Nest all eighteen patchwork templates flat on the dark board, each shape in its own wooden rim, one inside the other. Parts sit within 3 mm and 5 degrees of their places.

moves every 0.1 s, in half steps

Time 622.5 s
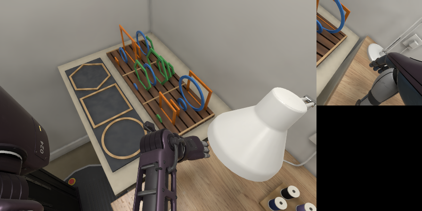C554 R514632304500600500591500542080t513490603i518589604m503590605r489590602l476588586e482581227

R498500501
hold
Ri501500500r500491501l500498501
Rm501500500r500464495l502480506
Ri502500500m502500500r502446473l505455497
Rr502455456l506448474
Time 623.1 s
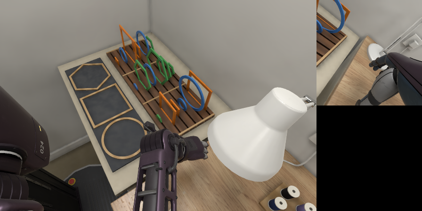C554 R514633304500600500591500542080t513490603i519589604m504590605r489568602l477577590e482581227

Rl504465460
hold
Rl500499486
Rr500500498l501500498
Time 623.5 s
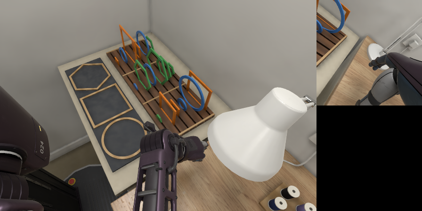C554 R514633304500600500591500542080t513489603i520589604m505590605r491533560l482532553e482581227

R497494503r500500498l501500498
R497482503e499484498
R498466501r500500498e499470498
R498452501l500500499e499458498
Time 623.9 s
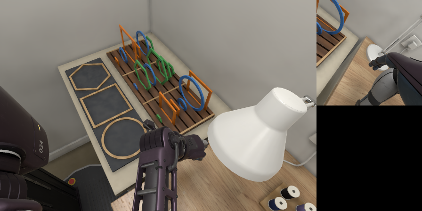C554 R514629304500600500591500542080t513489603i520589604m505590605r491533557l483532551e482578227

R498446501e499454498
R498450501r500500499e499456498
R498456501e499458498
R498462501r500501499e499460498
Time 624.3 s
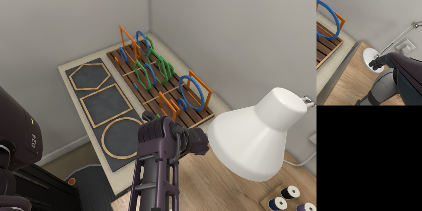C554 R514620304500600500591500541080t513489603i520589604m505590605r491533556l482532550e482569227

R497460503e499462498
R497464503e500466500
R496464501e499464498
R497464500e499464498
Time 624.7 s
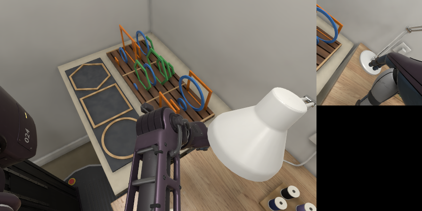C554 R514612304500600500591500542080t513489603i520589604m505590605r492534556l482532550e482561227

R498464501e499464498
R498466501e500466500
R498474501e502468499
R498486501
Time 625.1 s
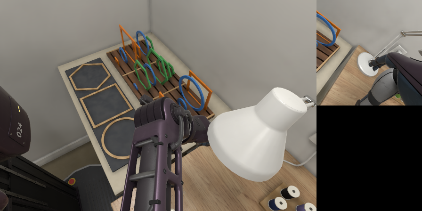C554 R514606304500600500591500542080t513489603i520589604m505590605r492534556l482532550e482554227

hold
hold
hold
hold
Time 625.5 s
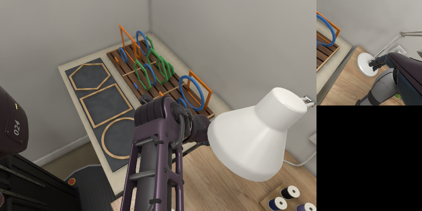C554 R514605303500600500591500542080t513489603i520589604m505590605r492534556l482532550e482554227

B500501501
B501508506
B503519515
B504531524
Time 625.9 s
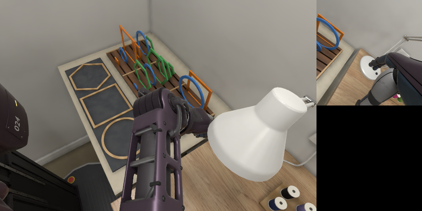C554 R512605311500600501590500544080t513489603i520589604m505590605r492534556l482532550e482554233

B505542532
B506551540
B506557545
B506562548
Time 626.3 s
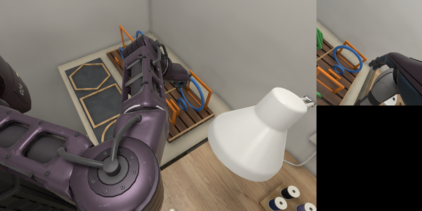C554 R501605351500600500583500555080t513489603i520589604m505590605r492534556l482532550e482554265

B506563549
B507563550
B506561548
B506556543
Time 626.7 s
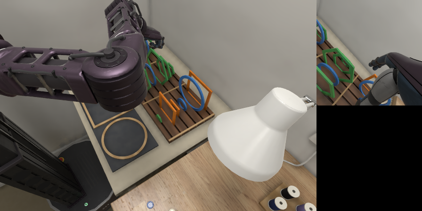C554 R483605393500600500574500567080t513489603i520589604m505590605r492534556l482532550e476554305

B505548537
B505538530
B504528522
B502516512
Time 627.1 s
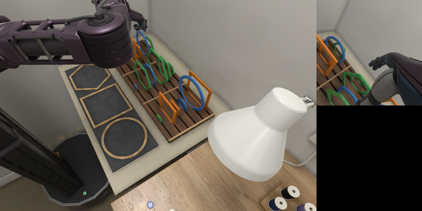C554 R469605416500600500569500573080t513489603i520589604m505590605r492534556l482532550e469554330

hold
hold
hold
hold
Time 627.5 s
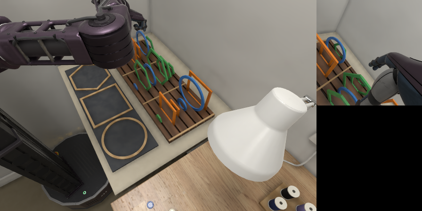C554 R469605415499600500569500573080t513489603i520589604m505590605r492534556l482532550e468554332

hold
R495498504
E487505
E461515
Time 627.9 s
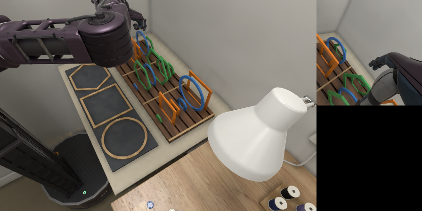C554 R469605416500600500569500573080t513489603i520589604m505590605r492534556l482532550e468554332

E427528
E395540
E374548
E368551
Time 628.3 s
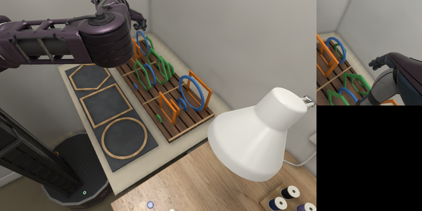C554 R469605415500600500569500573080t513489603i520589604m505590605r492534556l482532550e468554332

E378547
E402537
E438524
hold
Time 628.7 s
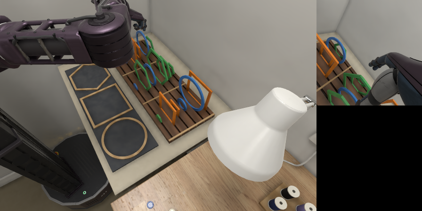C554 R469605415500600500569500573080t513489603i520589604m505590605r492534556l482532550e468554332

hold
R497500501
hold
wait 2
R510498502500504500500t500503501i500496501m500496500
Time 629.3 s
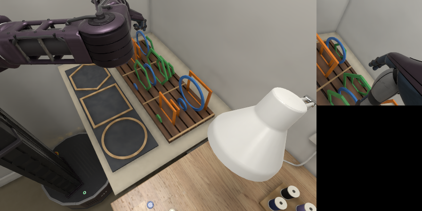C554 R469605415500600500569500573080t513489603i520589604m505590605r492534556l482532550e468554332

R529498503500510500500t500512501i500485501m500488500
R555502502500516500500m500488500
R574508503500522500500t500513500i500489500m500488500
R582524504501526498500t500510500i500490500m500488500
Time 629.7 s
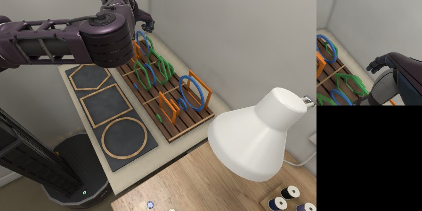C554 R477606416499600500574501567064t513500605i520575606m505579605r492534556l482532550e468554333

R573538505501526498500t500513500i500488500m500488500
R550546504501522498500t500514500i500489500m500488500
R525542503501516498500t500512500i500488500m500488500
R506526500t500510500i500489500m500488500
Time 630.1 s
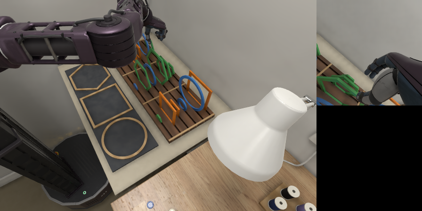C554 R490614416499600500585500553033t513516605i520561606m505563605r492534556l482532550e469558336

R498510499501504498500t500509500i500494500m500495500
Rt500503500i500496500m500494500
Rt500504500
Rt500502499i500496499m500497499
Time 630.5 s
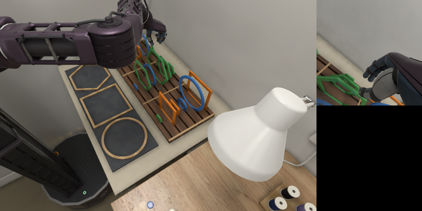C554 R491616416500600501585500552019t513523605i520554606m505555606r492534556l482532550e469559337

Rt501510497i499494498m500495498r500500498l500501498
Rt500501500i500500499m500499500r500500499l500501500
R496496500i500502501m500501501r501500500
Ri501503501m500502501r500500501l500500501
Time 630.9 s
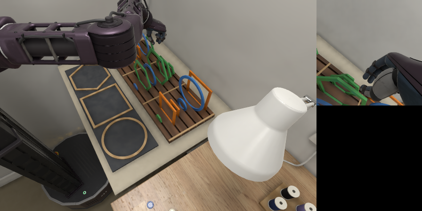C554 R491616416500600500585500552012t513527604i520552605m505552605r492534555l482533550e469559337

R496498500
hold
hold
R497510501
R498524499e500504504
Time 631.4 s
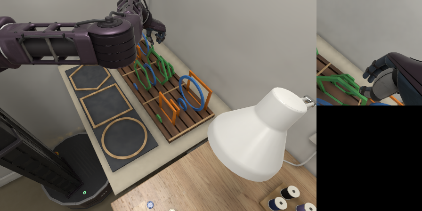C554 R490616416500600501585500552015t513525605i520553605m505553605r492534555l482533550e469559337

R498542499498498499500
R501552498
R498554499
R498546499t500506500i500495500m500495500
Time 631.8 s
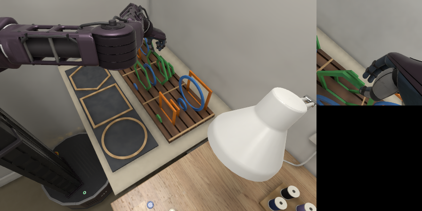C554 R491626416500600500585500553015t513525605i520553605m505553605r492534555l482533550e469562338

R497534501
R498520499i500495500m500495500
R497508501t500505500i500495500m500495500
Rt500505500i500495500m500495500
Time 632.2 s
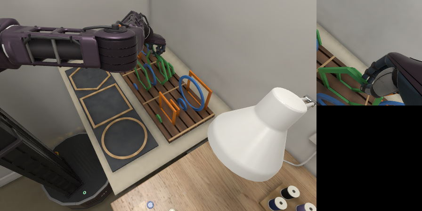C554 R491631416500600500585500553005t513530605i520548605m505548605r492534555l482533550e469565339

Rt500501500i499498500m500498500
Rt501506498i499498499m500498499
R498496499t501511495i498496498m500497497r500500498l500500498
R498488499t502514494i499495497m500495496l501500498
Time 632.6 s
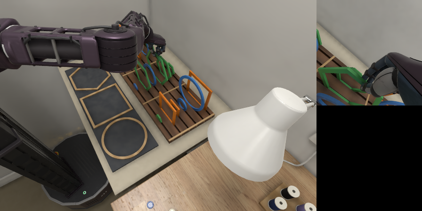C554 R491630416500600500585500553002t513532604i520547606m506547605r492534555l482533549e469565339

R497470501t501513495r500500497
R496458500i499493498m499494498l501500498
R496466500500500500500r500500498
Rr500500498l500500498
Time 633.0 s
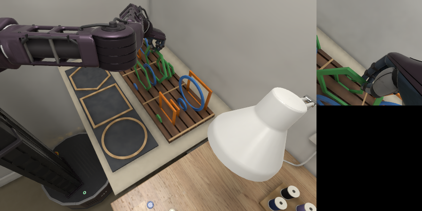C554 R490624416500600500585500553002t513532604i520546606m505547606r492534552l483533547e469563338

R498496499
Rr500500498l500500498
hold
R497480501m500493496r500500498l500501498
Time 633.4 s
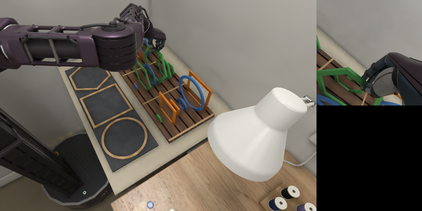C554 R491624416500600500585500553002t512532604i520546606m505547606r492533550l482533545e469562338

R496448500e498474493
R491416501e497458490
R485394501i498494497m499494497r500501499l500501499
R475386503
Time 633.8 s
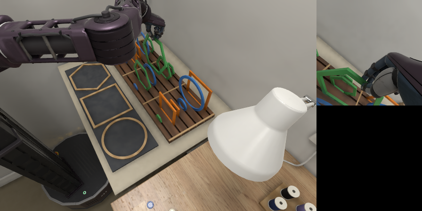C554 R489607416500600500585500553002t512532604i520546606m505546605r492534549l482535544e469556336

R466386504e492444499
R450396508496500505500e487426510
R434406511491500512500t502512496r500501499l500500499e481410521
R416428512488500519500e475408531
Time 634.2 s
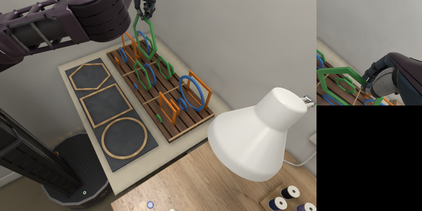C554 R479588418495600497585505553002t512532604i520546605m505546605r492535548l482535543e467542338

R400452515487500523500e470412540
R389482515484500524500e465418545
R386508516484502524500e469436552
R391530515484502524500e480466557
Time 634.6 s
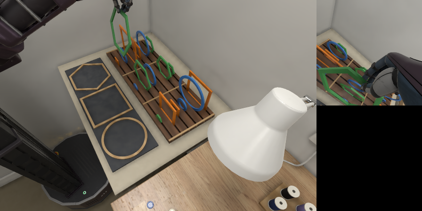C554 R457585420480597488583524551002t513532604i520546605m505546605r492535547l482535542e460526346

R395546515484500524500e490490558
R399556517486500525500
R402566515486500525500
R407572513487500523500
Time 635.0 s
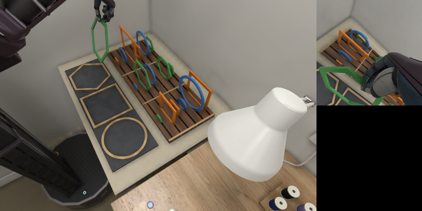C554 R437597423465591478578541547002t513532604i520546605m505546605r492535547l482535542e459526359

R411578513487500523500
R416582512487500523500
R420588512486500525500
R429594511486500525500
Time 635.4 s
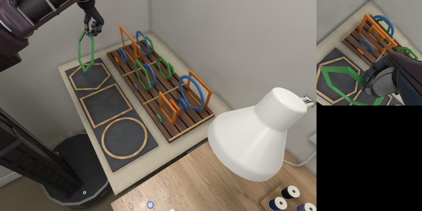C554 R423611425453583471571556543002t513532604i520546605m505546605r492535547l482535542e459535373

R437600508487500523500
R450594506488500519500
R466582504489500517500
R481558504493502512500
